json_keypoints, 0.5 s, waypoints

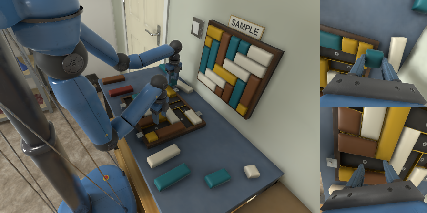R 425 -91 70, 7 1 -100, 90 42 7, 55. L 643 165 91, 0 0 -100, 99 11 0, 48. Base. Camera 99 -677 741, 36 66 -66, 89 -45 4
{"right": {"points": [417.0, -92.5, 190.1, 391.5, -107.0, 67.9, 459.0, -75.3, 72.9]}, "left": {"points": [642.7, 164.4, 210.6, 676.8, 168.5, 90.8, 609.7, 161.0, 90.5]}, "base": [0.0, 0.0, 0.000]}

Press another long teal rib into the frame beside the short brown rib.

{"right": {"points": [371.8, -238.0, 190.4, 358.5, -281.2, 70.2, 404.1, -202.4, 71.4]}, "left": {"points": [627.6, 51.6, 210.4, 656.9, 53.6, 90.5, 599.3, 50.0, 90.2]}, "base": [-0.1, 0.1, 0.000]}
